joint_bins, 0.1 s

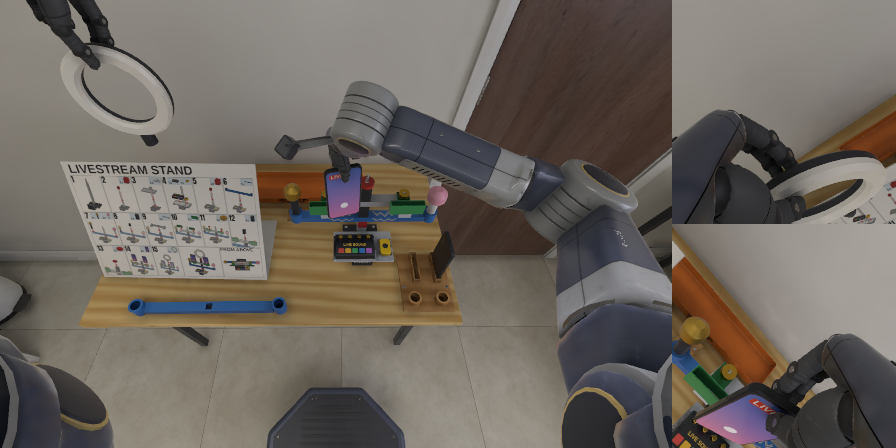R joints 18 75 -75 95 41 -90 54, 529 -14 372, 3 -10 -99, 98 22 1, 3, tips 15 36 124, 24 53 126, 7 54 125, -10 42 56, -22 42 51. L joints 55 97 -52 71 74 -92 14, 577 363 578, 0 0 -100, -100 -1 0, 16, tips 16 -30 125, 24 -61 126, 7 -62 125, -10 -43 56, -22 -42 51. Torso joints 714. Base. Head 0 55. Camera 107 2 804, 57 0 -82, 0 -100 0

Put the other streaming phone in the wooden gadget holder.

142 123 124 138 130 138 113 0 128 128 128 128 128 128 128 128 128 128 128 128 128 128 128 128 128 128 128 128 128 128 3 128 128 128 128 128 128 128 128 128 128 128 128 128 128 128 128 128 128 128 128 128
